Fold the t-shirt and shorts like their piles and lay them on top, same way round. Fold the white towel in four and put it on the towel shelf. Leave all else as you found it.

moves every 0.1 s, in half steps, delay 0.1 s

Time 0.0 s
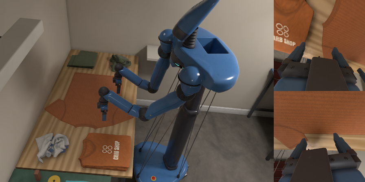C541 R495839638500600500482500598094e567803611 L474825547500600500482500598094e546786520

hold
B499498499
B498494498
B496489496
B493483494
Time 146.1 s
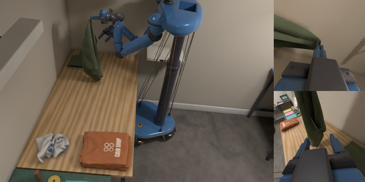C541 R451775736450537422416500554070e549792769 L434700690403518517482402498003e496769678

hold
hold
hold
hold
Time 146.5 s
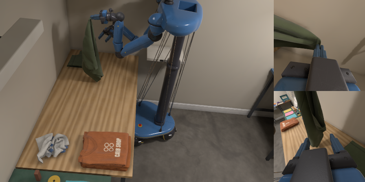C541 R451775736450537422416500554070e549792769 L434700690403518517482402498003e496769678

hold
hold
hold
hold
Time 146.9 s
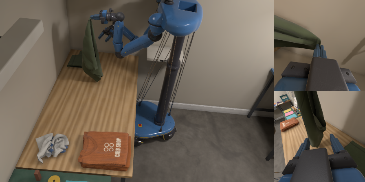C541 R451775736450537422416500554070e549792769 L434700690403518517482402498003e496769678

hold
hold
hold
hold
hold
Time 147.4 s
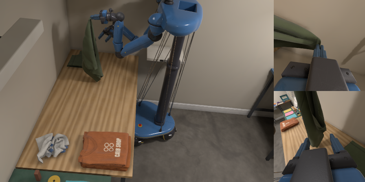C541 R451775736450537422416500554070e549792769 L434700690403518517482402498003e496769678

hold
hold
hold
hold
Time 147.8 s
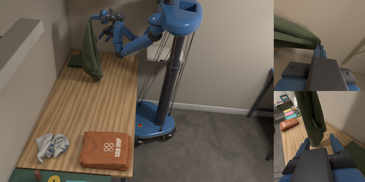C541 R451775736450537422416500554070e549792769 L434700690403518517482402498003e496769678

hold
hold
hold
hold
hold
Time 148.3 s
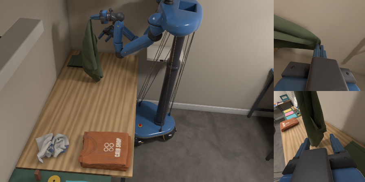C541 R451775736450537422416500554070e549792769 L434700690403518517482402498003e496769678

hold
hold
R482500488500494500496
R463500476500486500493
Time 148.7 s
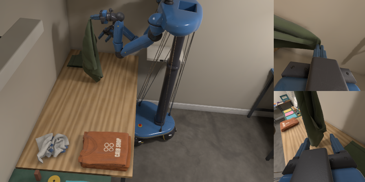C541 R450775735451537421415500553070e549792769 L434700690403518517482402498003e496769678

R460502469500484500500
R464504470500486500495
R469504468500486500500
R473504465500486500500
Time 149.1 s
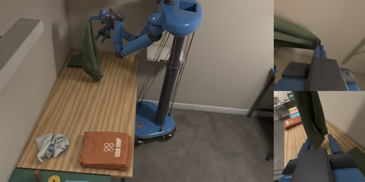C541 R441776728462537415409500541060e536786769 L433700690403518517482402498003e496769678

R475508457
R476514451502498501497
R480520448
R480524448
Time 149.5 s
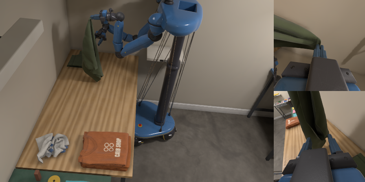C541 R436778719465538414407500537057e532783766 L434700690403518517482402498003e496769678

R486520458
R491514470
R497506485
R500500496500502500497
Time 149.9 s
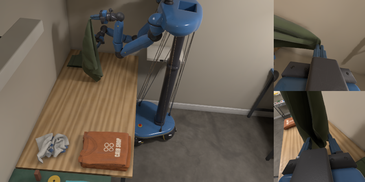C541 R433782710465538414407500537057e530782762 L434700690403518517482402498003e496769678

hold
hold
R502500501500498500487
hold
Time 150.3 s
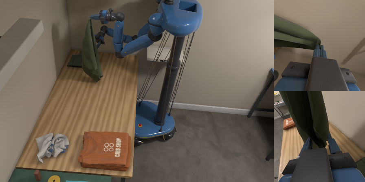C541 R433782710465538414408500538047e531782762 L434700690403518517482402498003e496769678

hold
R502498501500500500490
R502498501500502500490
R502498501500502500496
